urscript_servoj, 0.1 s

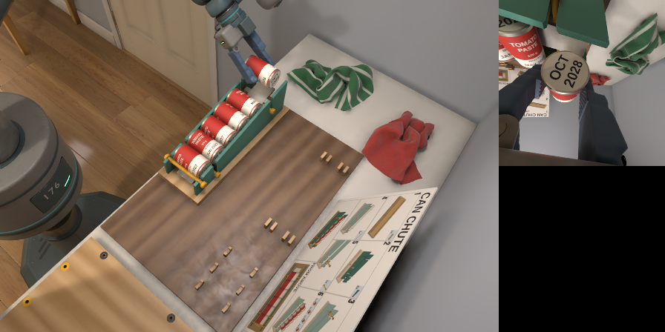R joints -48 40 87 -62 42 116, 623 436 187, 71 -9 -69, 32 93 20, 53. Torso joints 199. Base. Camera 786 -282 885, -13 50 -86, 94 33 5
servoj([-0.8353, 0.6947, 1.5109, -1.0864, 0.7341, 2.0275])
rq_move(105)
set_torso([0.199])
set_base([0.000, 0.000, 0.0000])

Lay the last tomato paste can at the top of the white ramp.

servoj([-0.8330, 0.7000, 1.5101, -1.0922, 0.7316, 2.0316])
rq_move(133)
